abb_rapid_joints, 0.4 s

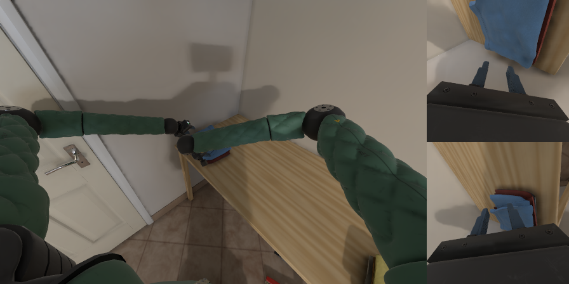R joints 86 1 -110 99 -132 102 56, 706 185 973, 62 -36 -70, -46 54 -70, 40. L joints 84 63 -108 107 30 -32 -61, 859 367 976, 76 -20 -62, -33 71 -63, 39. Torso joints 788. Base. Camera 143 32 1555, 73 19 -66, 25 -97 0
T_ROB_R: MoveAbsJ [86.2,1.1,-109.7,98.6,-131.8,102.0,55.8], vmax, fine, tool0;
T_ROB_R: g_MoveTo 40.2;
T_ROB_L: MoveAbsJ [84.1,63.0,-107.7,106.6,29.6,-32.0,-60.6], vmax, fine, tool0;
T_ROB_L: g_MoveTo 39.5;
Set_torso [788.0];
Set_base [0.0,0.0,0.0];

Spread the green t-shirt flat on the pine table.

T_ROB_R: MoveAbsJ [86.2,1.1,-109.6,98.8,-131.8,102.0,55.9], vmax, fine, tool0;
T_ROB_L: MoveAbsJ [84.3,63.0,-107.7,106.7,29.8,-32.1,-60.7], vmax, fine, tool0;
Set_base [22.0,4.0,-10.7];
